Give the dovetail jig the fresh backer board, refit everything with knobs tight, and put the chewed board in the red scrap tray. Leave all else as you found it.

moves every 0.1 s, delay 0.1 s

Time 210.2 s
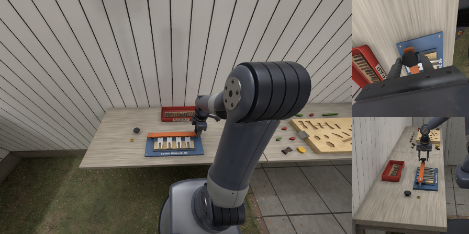C549 R535652352500600500517500401049e537534292

R501499500499440500500
R501500499500440500500
R500500499500440500500
R500500500500440500500
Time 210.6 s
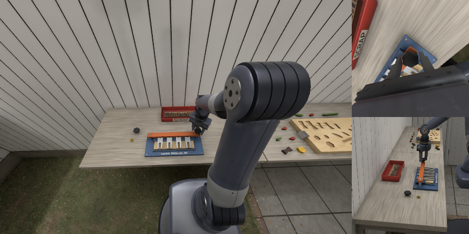C549 R535652352500600499588499452049e537534292

R500500500500440500500
R501499499500441500500
R501499499500441500500
R500500500500441500500
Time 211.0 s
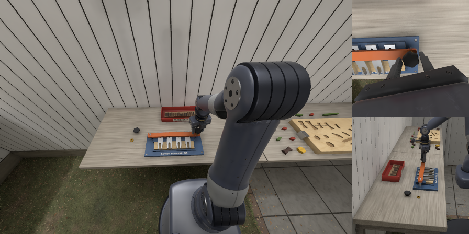C549 R535652352500600499592500539049e537534292

R500500500500440500500
R500499500500440499500
R501499499500441499500
R501500499500442500500
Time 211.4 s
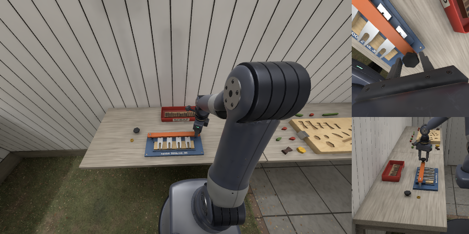C549 R535652352500600499527500596049e536534292

R501500500500441500500
R500500500500440500500
R500500500500440500500
R501500499500441500500
